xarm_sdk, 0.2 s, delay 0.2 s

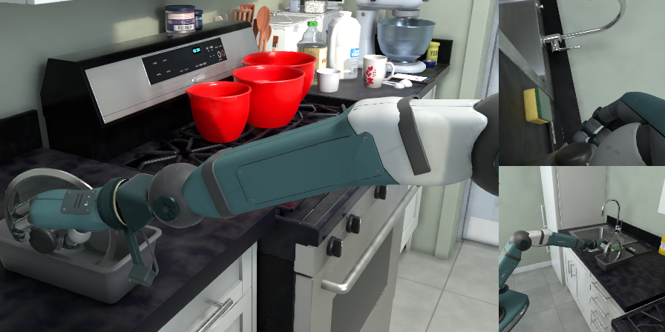R 509 627 93, 65 30 -70, 5 90 44, 27, tips 19 32 124, 22 78 125, 4 68 125. Camera -188 526 471, 89 -24 -39, -26 -97 0
arm.set_servo_cartesian([509.2, 627.0, 92.7, 147.9, 34.3, 157.1])
arm.set_gripper_position(235)
arm.move_thumb(19.5, 31.5, 123.8)
arm.move_index(21.7, 77.7, 125.3)
arm.move_middle(3.8, 68.3, 124.8)

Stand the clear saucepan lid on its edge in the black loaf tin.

arm.set_servo_cartesian([505.6, 629.2, 92.8, 147.9, 34.4, 157.1])
arm.set_gripper_position(517)
arm.move_thumb(14.3, 8.6, 123.6)
arm.move_index(21.2, 84.1, 125.4)
arm.move_middle(3.7, 81.0, 124.8)
